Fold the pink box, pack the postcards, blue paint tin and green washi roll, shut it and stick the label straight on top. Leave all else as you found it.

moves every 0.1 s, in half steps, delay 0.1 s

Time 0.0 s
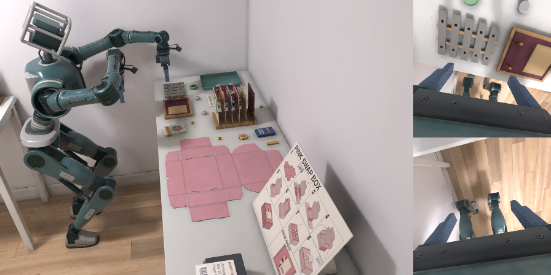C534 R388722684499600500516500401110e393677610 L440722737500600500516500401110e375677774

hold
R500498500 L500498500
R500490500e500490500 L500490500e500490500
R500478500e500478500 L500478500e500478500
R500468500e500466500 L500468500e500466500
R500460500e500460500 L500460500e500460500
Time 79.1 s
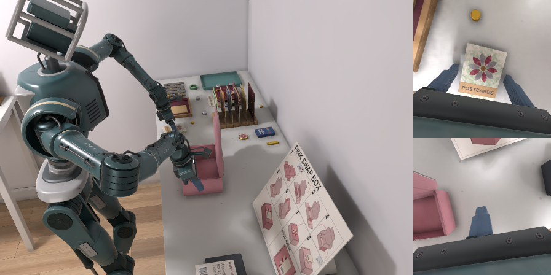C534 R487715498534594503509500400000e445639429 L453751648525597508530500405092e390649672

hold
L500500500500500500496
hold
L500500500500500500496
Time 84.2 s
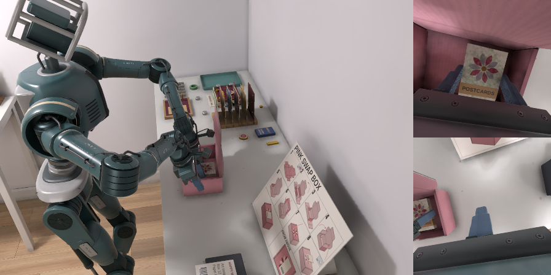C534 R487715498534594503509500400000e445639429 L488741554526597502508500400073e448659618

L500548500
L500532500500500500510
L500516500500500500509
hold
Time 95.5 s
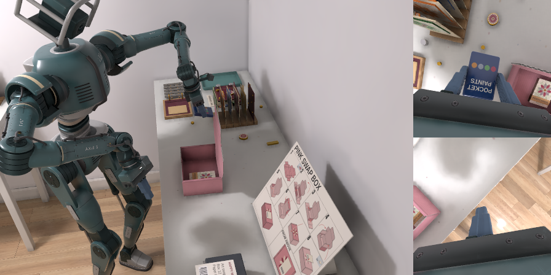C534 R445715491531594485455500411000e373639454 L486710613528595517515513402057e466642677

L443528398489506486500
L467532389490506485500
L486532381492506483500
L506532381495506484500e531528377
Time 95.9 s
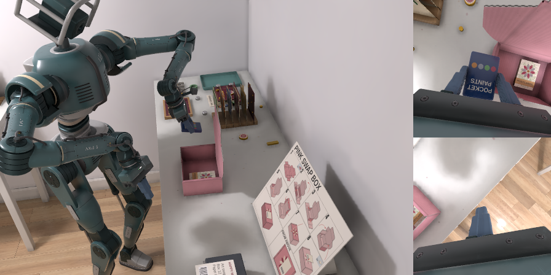C534 R445715491531594485455500411000e373639454 L478716593538592510512506401057e474646661

L519530381495506484500e519522381
L532528381495504484500e508520387
L538526386496504485500
L537520405497504487500
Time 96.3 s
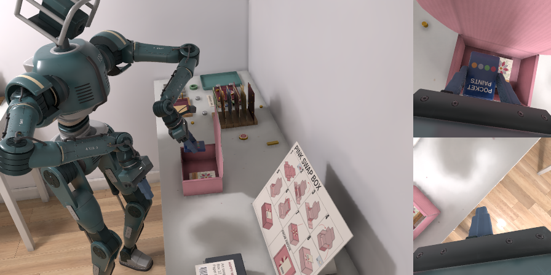C534 R445715491531594485455500411000e373639454 L484724565550587506509501400057e478653629

L531514430499504488500
L519506462
L509502488499500498500
hold
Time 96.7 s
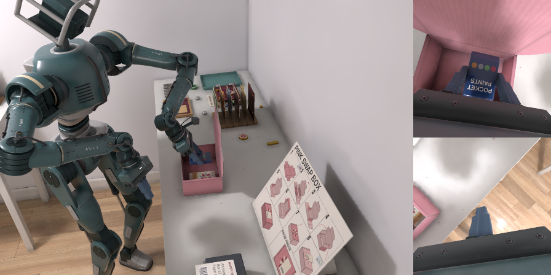C534 R445715491531594485455500411000e373639454 L488725555554584505508500400057e477655621

hold
hold
hold
L500532500
L500568497e490534487
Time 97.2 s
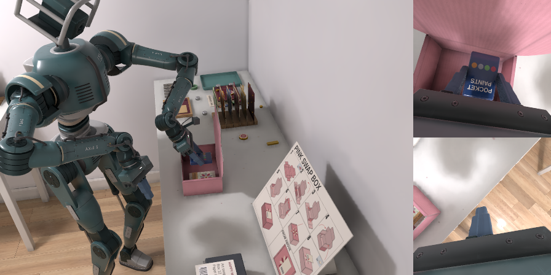C534 R445715491531594485455500411000e373639454 L488726555554584504508500400057e477655621

L500584497e488540484
L499578498e487538487
L498560501
L500536500500500500510
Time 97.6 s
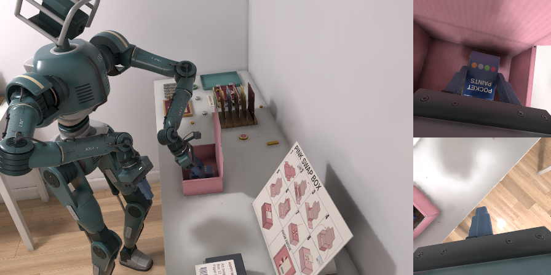C534 R445715491531594485455500411000e373639454 L488743555554584505508500400057e475663618

L500516500500500500509
hold
L500500500
hold
hold
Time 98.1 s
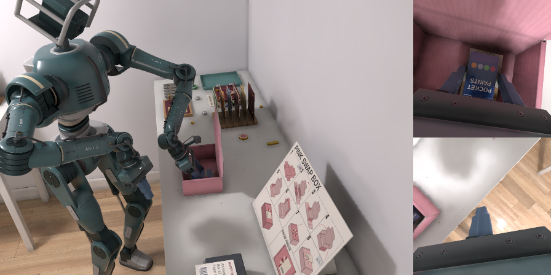C534 R445715491531594485455500411000e373639454 L488746554554584505508500400066e473666617

L500460500
L500420500
L500402500e518444516
L501410507501502502506e516442518
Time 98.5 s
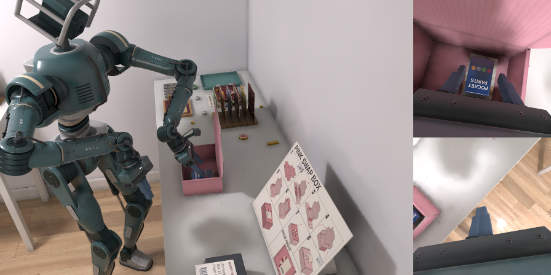C534 R445715491531594485455500411000e373639454 L488735554554584504508500400066e475662619

L505438532507506502500
L505472562514510505500
L509484592519512508500
L509480612523514513500e507464593
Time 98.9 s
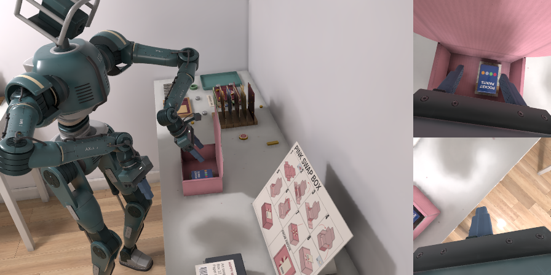C534 R445715491531594485455500411000e373639454 L489724564552585507502507400072e478653626

L508476623523516513500e499460600
L505474623523514513500e490464601
L505474623521512514500e481466606
L504472622518510514500e473468605
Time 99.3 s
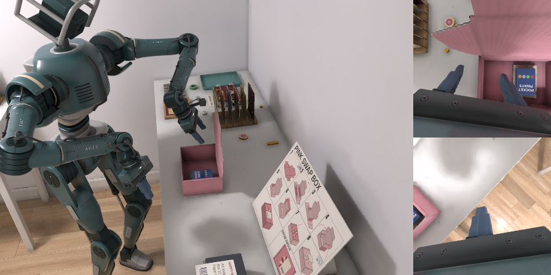C534 R445715491531594485455501411000e373639454 L490719590545588516490522403072e478645648

Re500500500 L501472624518506514500e461474606
L499470622517504512500e452480604
L498472621515502513500e441484607
L495472621513500513500e431490603
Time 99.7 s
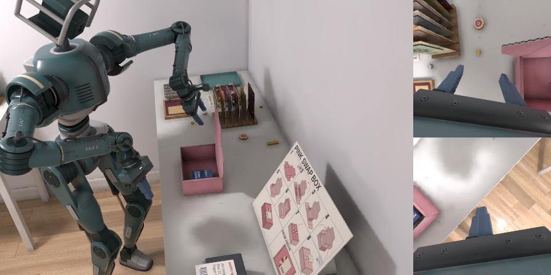C534 R445715491531594485455501411000e373639454 L490712616537590524483532407072e470639671

L492472620510498513500
L492472620509498511500
L492474620507496509500
L490476620507492509500
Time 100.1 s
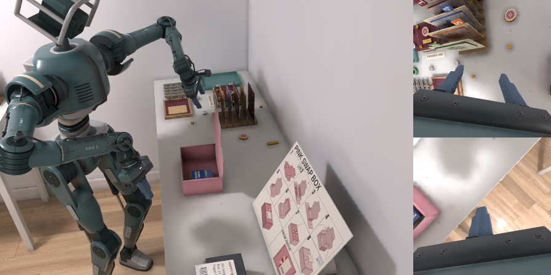C534 R445715491531594485455500411000e373639454 L488706642529591530480536409072e452639693

L487480622505490509500
L488482621502488509500e393534548
L487486622501488507500
L485492621497486505500
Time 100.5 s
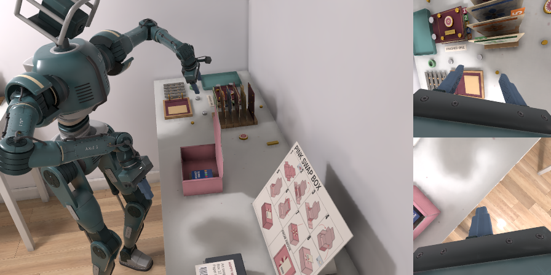C534 R445715491531594485455501411000e373639454 L485702668520592533485537408072e429645706

L482498620495484504500
L483504618494484502500e416522510
L482510620493484501500e424522504
L484518616490482497500e436520499
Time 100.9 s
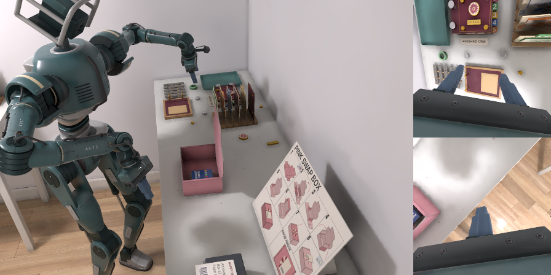C534 R445715491531594485455501411000e373639454 L481702694514594531494532405072e408651710

L484526616489482496500e445516498
L486530615489482493500e454516496
L488538611488482491500e465518494
L488546608486484488500e475518494
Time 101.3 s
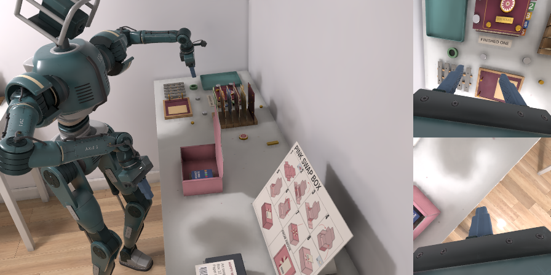C534 R445715491531594485455501411000e373639454 L477708719514596524508523403072e396655710

L489552605485484487500e485522494
L492556603486484485500e501528494
L495564601486486485500e512532493
L496566595486488483500
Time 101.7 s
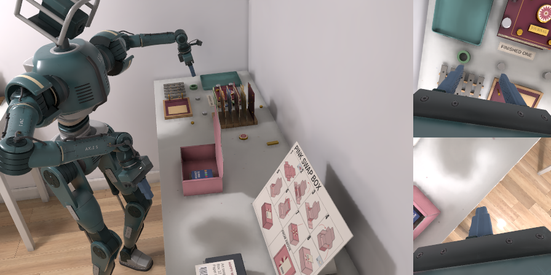C534 R445715491531594485455501411000e373639454 L474720742520597515521511403072e393660708

L498558578488490484500
L499544557491492489500
L502522532497496492500
L505506509
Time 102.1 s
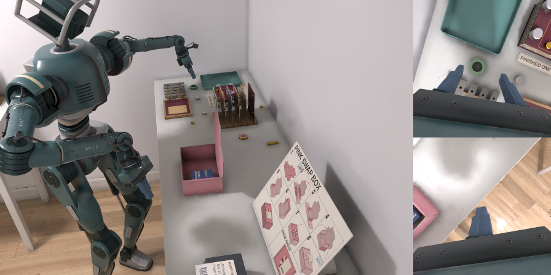C534 R445715491531594485455500411000e373639454 L473731757529595509529500404072e398666707

hold
hold
hold
hold
L495532504
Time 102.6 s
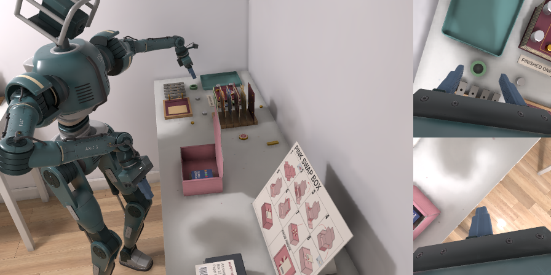C534 R445715491531594485455500411000e373639454 L473731758530595509528500404072e399666707

L492566506
L498580507
L505574506500500500495
L505554503
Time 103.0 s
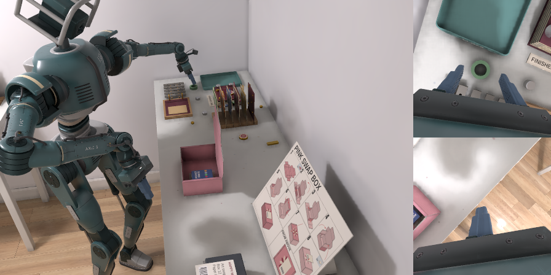C534 R445715491531594485455500411000e373639454 L473745759530595509528500404072e405672705

L504530502500500500495
L501512502
L500502500500500500495
hold
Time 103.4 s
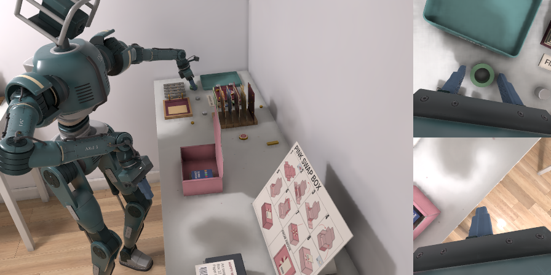C534 R445715491531594485455500411000e373639454 L473751759530595509528500404064e408674703

L500500500500500500495
hold
L500500500500500500495
hold
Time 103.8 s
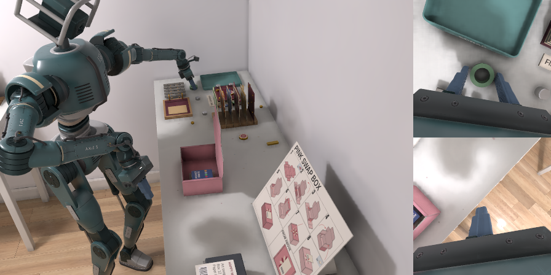C534 R445715491531594485455500411000e373639454 L473751759530595509528500404054e407674703

L500500500500498500495
L500500500
L500500500500500500495
hold
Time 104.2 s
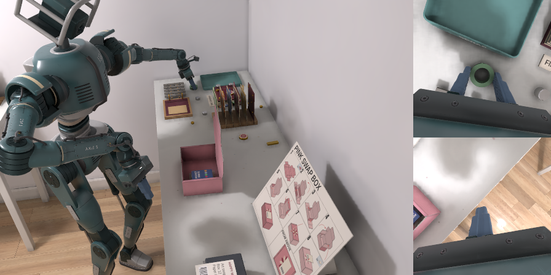C534 R445715491531594485455500411000e373639454 L473751759530595509529500404045e407674704

L500494500
L500466500
L499436498
L499422498
L500426500
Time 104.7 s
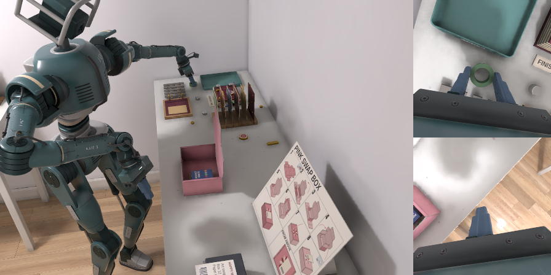C534 R445715491531594485455500411000e373639454 L473744759530595509529500404045e404671705

L500452500
hold
hold
hold
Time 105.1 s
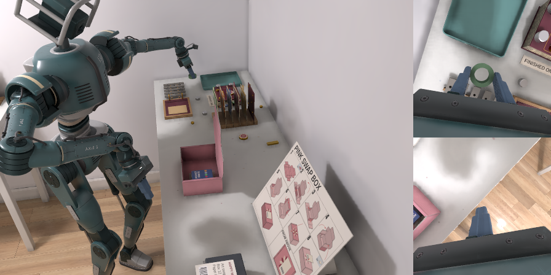C534 R445715491531594485455500411000e373639454 L473733759530595509529500404045e400666707

hold
hold
L503492472501502504500
L509484440503504508500
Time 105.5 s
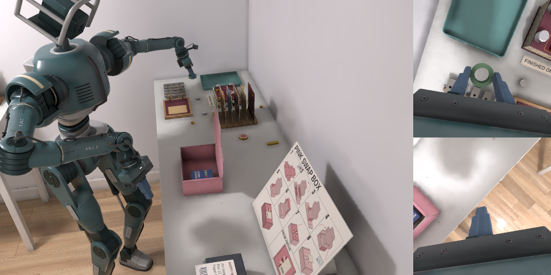C534 R445715491531594485455500411000e373639454 L473733758529595509529500404045e401666707

L511476410503504510500e468490502
L512472392501506512500
L514470385503506510500
L514472382503506510500
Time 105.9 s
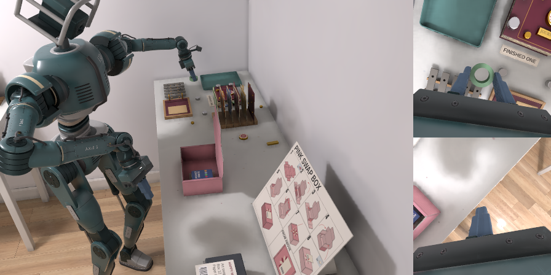C534 R445715491531594485455500411000e373639454 L476728739523597511525505403045e395664707

L513472381503506510500e505488503
L513474381505506509500e515492503
L513476381503508508500e524490504
L510478380502508506500e532486505
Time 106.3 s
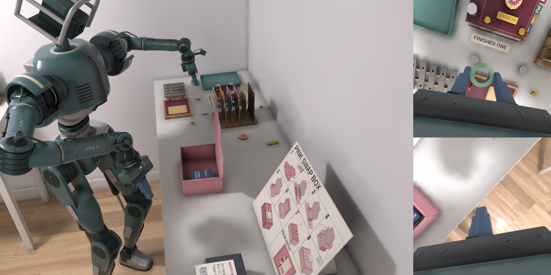C534 R445715491531594485455500411000e373639454 L479722713517598514520510403045e395660708

L509478381504506505500e541490504
L508480380504506505500e552490502
L509482381502506503500
L509486379503506500500
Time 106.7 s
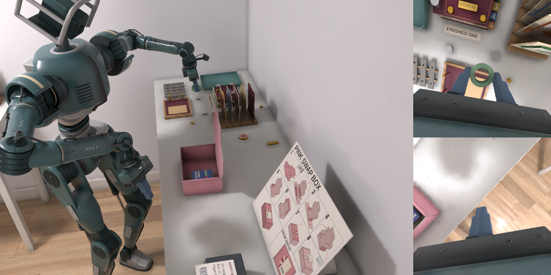C534 R445715491531594485455500411000e373639454 L481717687514598516515514402045e404658709

L508488380502506499500
L506490378502506499500e601442487
L505496379499506498500
L505500377499504498500
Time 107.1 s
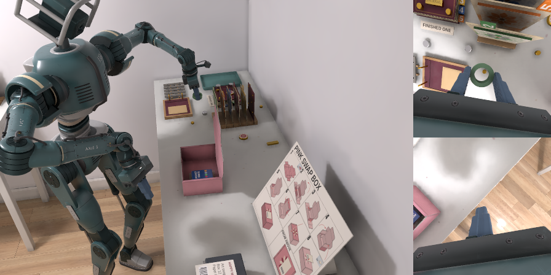C534 R445715491531594485455500411000e373639454 L483715661516597517511516402045e422649708

L505500377498504497500
L503504378496504495500
L503508378495502494500
L503510378495502494500
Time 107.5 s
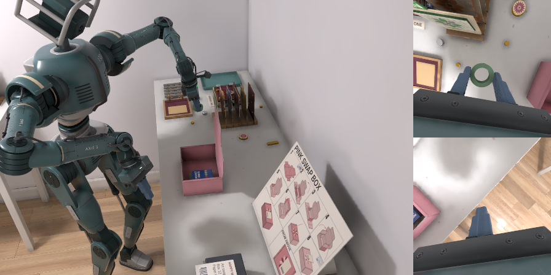C534 R445715491531594485455500411000e373639454 L484715635519597516508514401045e447641696

L503514378495502494500
L503516378493502495500
L503518378492502493500e566502393
L502522379491502492500e554506394
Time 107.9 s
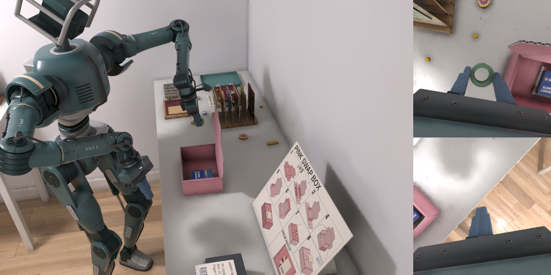C534 R445715491531594485455500411000e373639454 L485719608524596512508511401045e467639674

L502524379489500493500e542514388
L504526382489500493500
L504524398489500493500
L502518422491500495500
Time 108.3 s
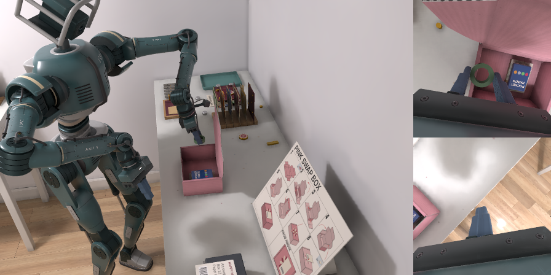C534 R445715491531594485455500411000e373640454 L486724582529596506508503400045e477642650

L501510459
hold
hold
hold
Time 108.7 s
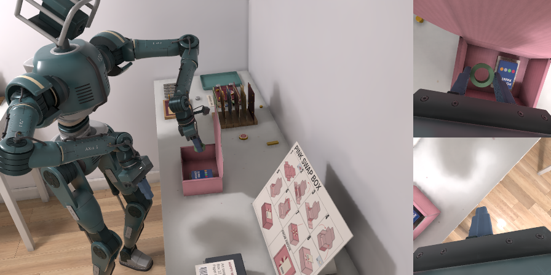C534 R445715491531594485455500411000e373639454 L486726575531595503508500400045e479645642

hold
hold
L500528500
L498554501
L498566501e499532488
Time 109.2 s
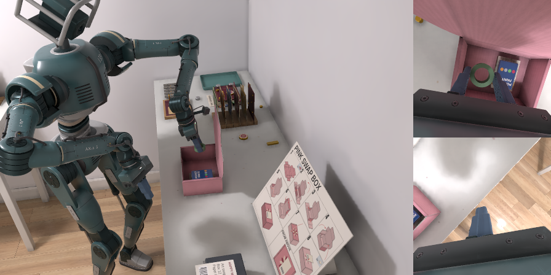C534 R445715491531594485455500411000e373639454 L486728575530595503508500400045e479646641

L499564498e498530484
L499564498e496534482
L500562500e496532485
L501548502
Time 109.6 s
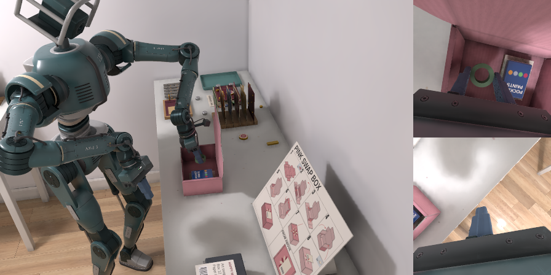C534 R445715491531594485455500411000e373639454 L486742575530595503508501400045e478653638

L500532500499500498510
L499516498499500498509
L500504500500500500500
hold
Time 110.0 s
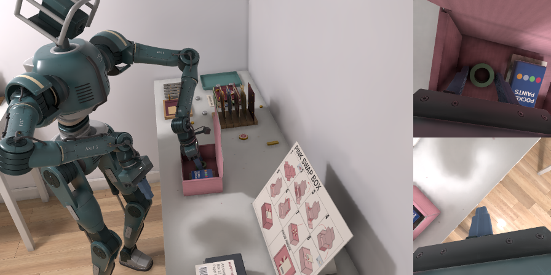C534 R445715491531594485455500411000e373639454 L486750575531595503508500400055e478658636

hold
hold
L500454500
L500408500
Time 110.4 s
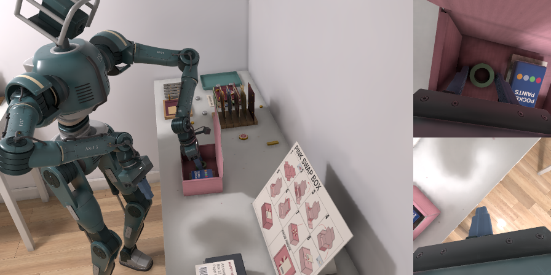C534 R445715491531594485455500411000e373639454 L486749575531595503508500400054e478657636

L500388500e507436525
L498398501e504438522
L500434500
L500478500
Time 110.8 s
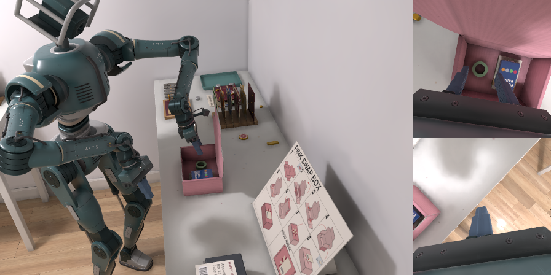C534 R445715491531594485455500411000e373639454 L486727575531595502508500400054e479646641

hold
hold
B501498503
B502494510
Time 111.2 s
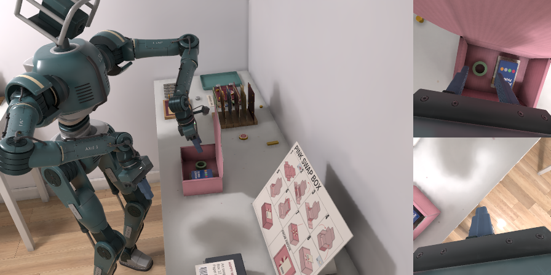C534 R445715491531594485455500411000e374639454 L486726575531595503508500400054e479644642

B503488521
B505482533
B507477543
B509472551
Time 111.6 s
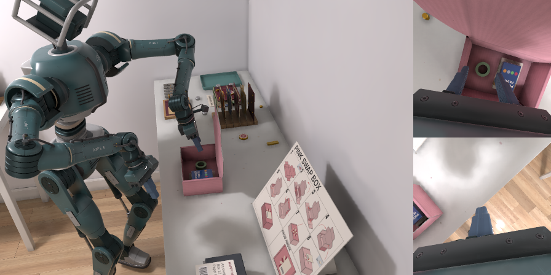C534 R451715491532594487462500408000e380639450 L486726578531595505516500401054e475644643

B510468557
B511466561
B511465564
B511466563
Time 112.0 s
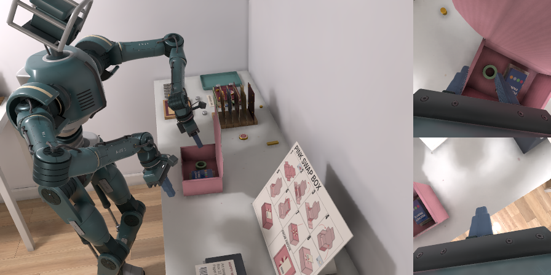C534 R465715493534594493479500402000e401639441 L484726584529595510532500405054e462644647

B511467562
B510469557
B509473550
B507477543
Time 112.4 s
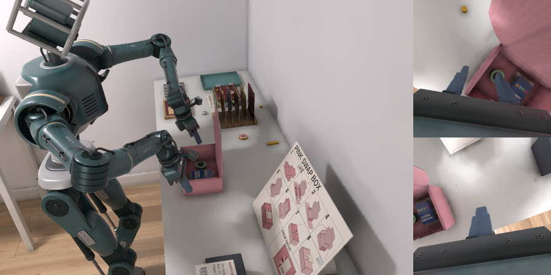C534 R479715497534594499496500400000e426639435 L481726591527595515549500413054e448644649

B506482534
B504488522
B502494510
hold
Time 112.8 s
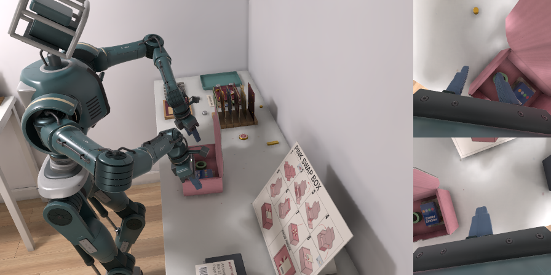C534 R486715500534594502506500400000e442639433 L480726594525595518557500418054e440644648

hold
hold
hold
R509498505495496504540 L507486505497510505495
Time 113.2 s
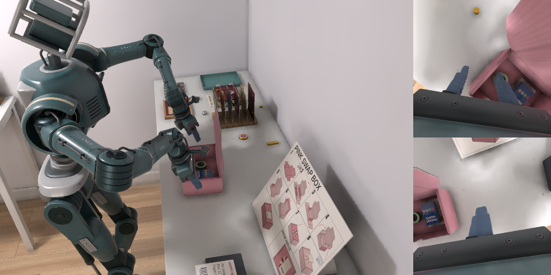C534 R486715501534594502505500400000e441639433 L480726594526595518557500418054e440644648

R518494514491490507500 L513472510493520511500
R526488523487486510500 L519460518489528511500
R526484530485484514500 L522452518485534514495
R520480535488482517500 L523448520484538512500
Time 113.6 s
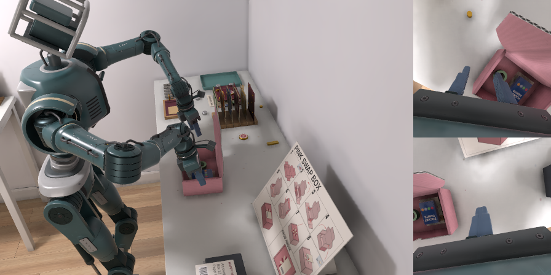C534 R491713505527596497515493401002e448637441 L483718597519598506539497408044e435640654

R514478540492482519500 L522452518483540508496
R508474542496482521500 L520454520484542505500
R503472546499480521500 L520454520484544502500
R500470548503476523500 L520456520482544499500
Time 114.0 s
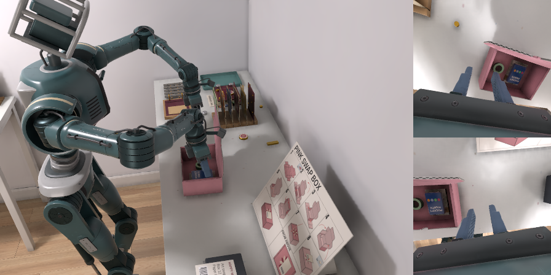C534 R492708513514599496528492404033e453635449 L487709601514598490514488402040e431638659

R494468548506474523500 L519460518481546495500e474498523
R493466546509470521500 L518464516483548491500e478496517
R493464546512468519500e511496527 L518468516485548487500
R494466541515464519500 L515472516486548485500
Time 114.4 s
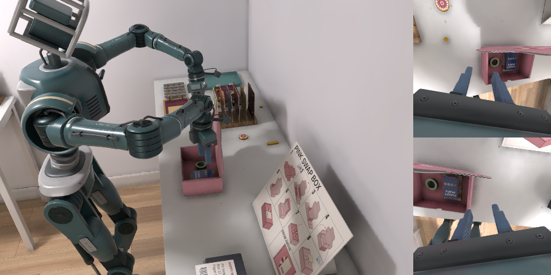C534 R491700524496600503551505414040e458633458 L492700605513595470475474407040e424638664

R498460537518462516500 L517472515486550483500
R499468528519460511500 L514480515488552481500
R506472523522456506500 L514484512488552479500
R514478515523452500500 L514488512490552477500
